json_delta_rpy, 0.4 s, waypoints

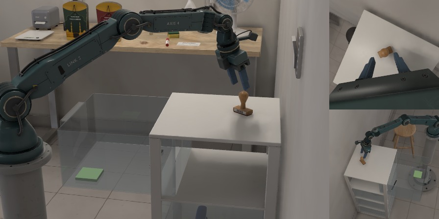R 720 -63 323, 36 -3 -93, -9 -100 0, 52. Camera -363 -1254 849, 52 78 -36, 83 -56 -1

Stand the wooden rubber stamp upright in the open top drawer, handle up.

{"arm": {"position": {"x": 21.0, "y": -1.5, "z": -54.1}, "rotation": {"roll": 0.0, "pitch": -0.1, "yaw": 0.0}}}
